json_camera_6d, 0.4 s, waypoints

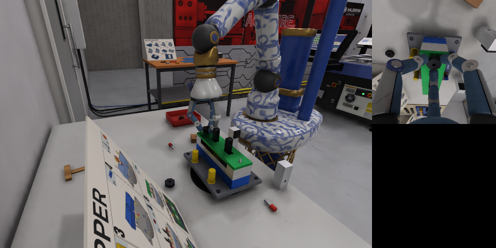R 65 8 607, 5 95 30, 100 -4 -4, 25, tips 0 -20 147, 17 11 147, -18 10 147. Base. Camera 394, 2 -90 -44
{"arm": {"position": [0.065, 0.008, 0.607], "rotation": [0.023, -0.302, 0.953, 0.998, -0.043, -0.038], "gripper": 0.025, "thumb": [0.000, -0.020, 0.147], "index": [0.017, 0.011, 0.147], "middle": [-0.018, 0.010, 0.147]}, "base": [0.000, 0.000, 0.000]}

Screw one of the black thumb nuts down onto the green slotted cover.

{"arm": {"position": [0.065, 0.008, 0.607], "rotation": [0.075, -0.301, 0.951, 0.996, -0.027, -0.087], "gripper": 0.008, "thumb": [0.000, -0.016, 0.144], "index": [0.009, 0.005, 0.143], "middle": [-0.011, 0.006, 0.143]}, "base": [0.000, 0.000, 0.000]}
